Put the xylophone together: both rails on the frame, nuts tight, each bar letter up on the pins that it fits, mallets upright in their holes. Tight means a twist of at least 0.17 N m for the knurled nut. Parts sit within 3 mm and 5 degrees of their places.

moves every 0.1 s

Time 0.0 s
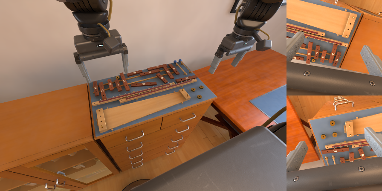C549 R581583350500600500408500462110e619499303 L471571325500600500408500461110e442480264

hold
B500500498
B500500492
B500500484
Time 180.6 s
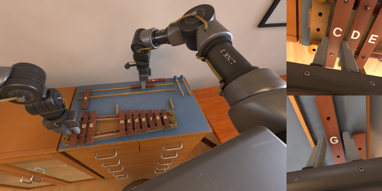C549 R499642383500600499487501599033e543544349 L425633304500600500599500512023e378536277

L500500500500500500505
hold
hold
R500498500 L500498500
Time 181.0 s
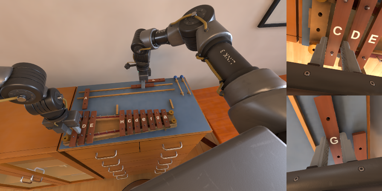C549 R499642383500600499488501599023e543544349 L425633304500600500599500512028e378536278

R500492500 L500491501
R499483498 L500485505
R495471490 L497487525501500500500
R489464480500502500500 L494492547503500500503
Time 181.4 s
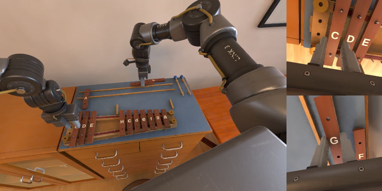C549 R498633381500600500489500599023e544540349 L424628311500600501599500512028e379533278

R482471470500517500500 L492497562504499501500
R477484462499532499500 L491499569504499501504e527502520
R472495452499539499500 L490500573504500501500e533505523
R469499446500538500500e484502498 L491500572504500501500e538508524
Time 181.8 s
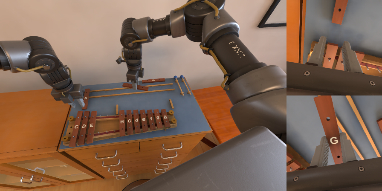C549 R488627364500600500531500595023e543536348 L421627339499600506599500512032e389534285

R467500443500537500500e478498495 L492504565505500501500e539513524
R466498442500538500500e470494492 L492508557505500501500
R466499442499538500500e467498491 L495514537
R466499442499538500500e464495488 L497518517502500500504
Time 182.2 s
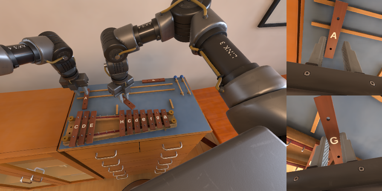C549 R474627341500600500575500567023e532535345 L418631358498600510599500513032e404540294

R467500443499537500500e461498486 L499513504
R468499445500536500500e460501484 L499505500
R472500450500532500500e464497483
R477501459500527500500e468496483 L501500499500500500497
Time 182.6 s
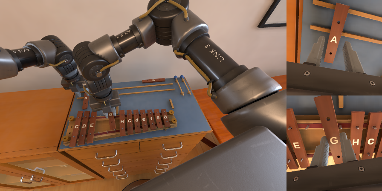C549 R462627320500600500597500525023e516534339 L418634359499599511599500513036e405543295

R486504475500517500500 L501500500
R493507487499509500500
R498505496
hold
